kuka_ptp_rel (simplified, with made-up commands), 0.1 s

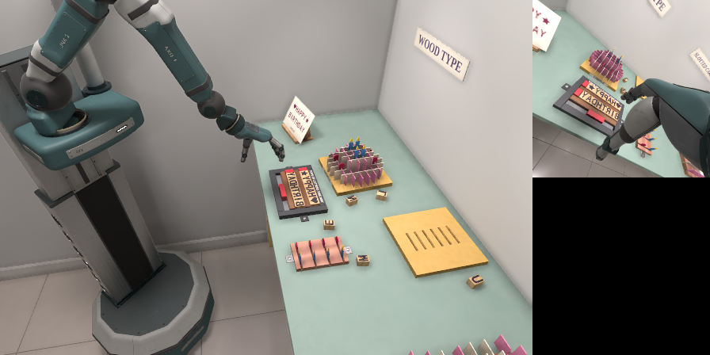R joints -39 39 117 -17 0, 472 354 176, 4 4 -100, 78 63 5, 96, tips 15 -12 123, 21 103 125, 4 106 125. Torso joints 817. Base. Camera 1028 -271 824, -49 57 -66, 78 62 -5

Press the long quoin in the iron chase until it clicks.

END
